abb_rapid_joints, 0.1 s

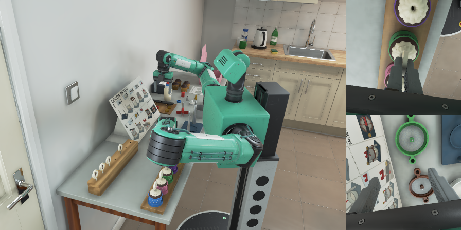R joints 93 98 -65 129 -72 112 -31, 328 -468 243, 1 0 -100, -92 40 -1, 77. L joints 115 29 -110 135 101 -69 -13, 355 77 113, -1 -1 -100, -92 40 1, 5. Torso joints 590. Camera 483 1141 930, -12 -88 -47, -99 12 4
T_ROB_R: MoveAbsJ [93.4,97.5,-64.5,129.5,-71.6,111.7,-31.1], vmax, fine, tool0;
T_ROB_R: g_MoveTo 77.0;
T_ROB_L: MoveAbsJ [115.1,29.1,-110.1,135.2,101.5,-68.9,-13.4], vmax, fine, tool0;
T_ROB_L: g_MoveTo 5.2;
Set_torso [590.1];

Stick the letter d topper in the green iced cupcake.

T_ROB_L: MoveAbsJ [115.1,29.1,-110.0,135.1,101.7,-69.0,-13.5], vmax, fine, tool0;
T_ROB_L: g_MoveTo 30.2;
